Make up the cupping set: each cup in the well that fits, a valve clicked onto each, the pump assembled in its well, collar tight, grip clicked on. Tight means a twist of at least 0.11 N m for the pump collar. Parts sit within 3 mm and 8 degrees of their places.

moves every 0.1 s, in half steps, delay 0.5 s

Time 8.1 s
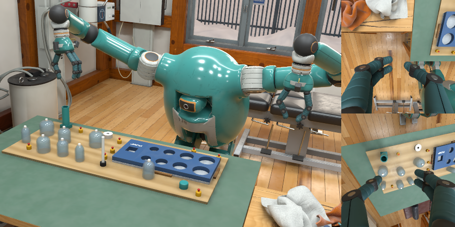C521 R407612617515598484587479455070t500456646i512543646m488543646e415583693 L613612546501600500408501538024t500521646i512480647m488480647e665585589

R473520482508496509500e498494472
R475514484508494511500e497494470
R476514488508496511500e498496474
R478510491508498509500e501492480
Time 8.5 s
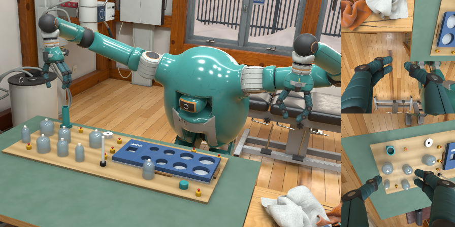C521 R399620612511599490589485458070t500456646i512543646m488543646e412586685 L613612545501600500408501538024t500521646i512480647m488480647e665585589

R483506493505496507500
R487502494503498508500
R491502497503498506500
R494502499
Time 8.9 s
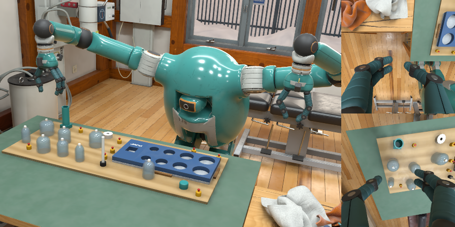C521 R393624608505600496591494460070t500456646i512543646m488543646e411585679 L613612545501600500408501538024t500521646i512480647m488480647e665585589

hold
hold
hold
R502526500
